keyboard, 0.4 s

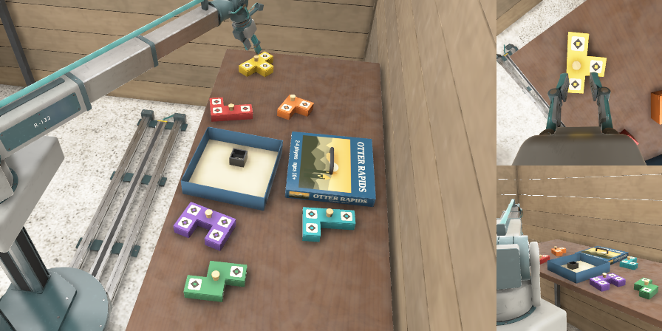R 23 969 1573, 28 92 27, 77 -5 -64, 37. Camera 1072, 0 71 70, 100 -1 0

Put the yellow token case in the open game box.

> d1 f7 w3 i1 e3 j1
